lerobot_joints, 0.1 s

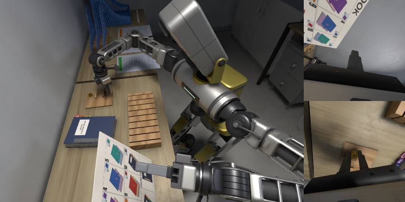R joints 104 78 -98 109 -85 95 -158, 385 -383 45, 0 0 -100, -14 99 0, 22. L joints 34 102 -16 131 -55 6 -80, 433 224 318, 78 -63 2, 25 34 90, 0. Torso joints 240. Base. Camera 470 391 728, -29 -61 -74, -88 47 -5
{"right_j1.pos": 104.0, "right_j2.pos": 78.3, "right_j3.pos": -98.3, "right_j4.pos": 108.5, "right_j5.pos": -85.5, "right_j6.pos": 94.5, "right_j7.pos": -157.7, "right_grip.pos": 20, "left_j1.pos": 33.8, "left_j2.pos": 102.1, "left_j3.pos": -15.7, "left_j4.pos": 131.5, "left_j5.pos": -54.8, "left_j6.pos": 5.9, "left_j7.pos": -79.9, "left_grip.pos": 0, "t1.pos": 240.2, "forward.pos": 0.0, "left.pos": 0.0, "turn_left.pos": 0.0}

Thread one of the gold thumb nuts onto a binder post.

{"right_j1.pos": 107.7, "right_j2.pos": 71.3, "right_j3.pos": -99.1, "right_j4.pos": 104.8, "right_j5.pos": -82.5, "right_j6.pos": 96.3, "right_j7.pos": -154.5, "right_grip.pos": 0, "left_j1.pos": 34.2, "left_j2.pos": 102.0, "left_j3.pos": -16.3, "left_j4.pos": 131.6, "left_j5.pos": -54.9, "left_j6.pos": 5.8, "left_j7.pos": -80.1, "left_grip.pos": 0, "t1.pos": 241.7, "forward.pos": 0.0, "left.pos": 0.0, "turn_left.pos": 0.0}
